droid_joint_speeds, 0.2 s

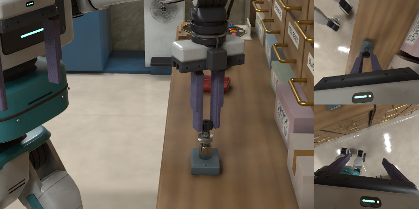R joints -14 137 46 121 -40 84 -126, 309 -208 1063, 0 0 -100, 0 -100 0, 128. L joints 102 4 -91 56 100 -97 -166, 548 16 958, 0 0 -100, 64 77 0, 26. Torso joints 287. Camera 923 -834 1400, -45 80 -40, 87 49 -1

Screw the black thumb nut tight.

[0.00, 0.00, 0.00, 0.00, 0.00, 0.00, 0.00, 0.00, 0.00, 0.00, 0.00, 0.00, 0.00, 0.00, -0.01, 0.68, 0.000]
